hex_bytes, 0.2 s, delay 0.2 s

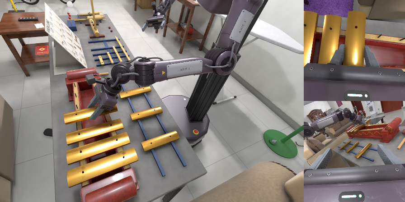R 48 394 973, -24 7 -97, -91 33 25, 110. L -179 499 381, -56 79 -25, -41 0 91, 45. Base. Camera 1345, 8 73 68, 99 -11 0

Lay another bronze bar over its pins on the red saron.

8008008008008008000008008018008198077EEAE0800800800
